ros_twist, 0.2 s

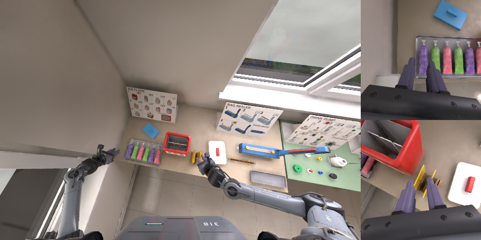R 266 -132 244, 48 22 -85, 43 -90 0, 26. L 322 469 180, 50 -18 -85, -34 -94 0, 26. Base. Head 0 69. Camera 216 0 1074, 36 0 -93, 0 -100 0

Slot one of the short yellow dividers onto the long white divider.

right_twist: {linear: {x: 0.025, y: 0.016, z: -0.004}, angular: {x: 0.00, y: 0.04, z: -0.31}}
right_gripper: {position: 0.026}
left_twist: {linear: {x: 0.000, y: 0.000, z: 0.000}, angular: {x: 0.00, y: 0.00, z: 0.00}}
left_gripper: {position: 0.026}
cmd_vel: {linear: {x: 0.000, y: 0.000}, angular: {z: 0.00}}
head: {pan: 0.00, tilt: 0.00}
